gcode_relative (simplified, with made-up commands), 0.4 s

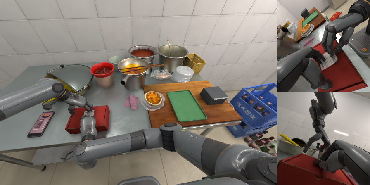R 466 242 94, 71 32 -63, 69 -13 71, 0, tips 17 39 123, 24 54 124, 6 55 124, -14 43 56. L 521 282 96, -1 23 -97, -13 97 23, 66, tips 17 -5 124, 27 -87 125, 6 -88 125, -13 -40 67. Base. Head -8 46. Camera 128 -12 626, 69 -10 -72, -14 -99 0

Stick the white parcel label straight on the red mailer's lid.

T1 G91 G1 X0.0 Y0.0 Z0.0 A0.0 B0.0 C0.0 S16.9
T1 M100 (thumb) -0.4 -11.7 0.5
T1 M100 (index) 1.2 10.3 0.2
T1 M100 (middle) 0.0 7.4 0.1
T1 M100 (ring) -0.1 -1.0 5.1
T2 G91 G1 X0.0 Y0.0 Z0.0 A0.0 B0.0 C0.0 S67.5
T2 M100 (index) 0.0 -1.1 -0.1
